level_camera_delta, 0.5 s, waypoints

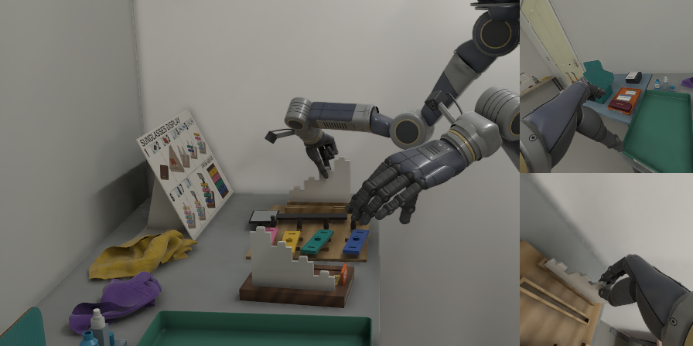R 163 526 1953, 35 94 0, 15 -6 99, 2, tips 15 37 125, 24 54 126, 6 54 126, -9 40 59, -21 41 54. L 166 338 1011, -48 87 10, 74 34 58, 96, tips 15 12 123, 21 -106 124, 4 -106 125, -13 -107 122, -28 -104 102. Base. Camera 1438, -1 26 97, 100 4 0

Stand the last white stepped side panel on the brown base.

R499471497500499500498t502518493i497490496m499491495r499501497l500501497 L500500500500500500500 B500500500
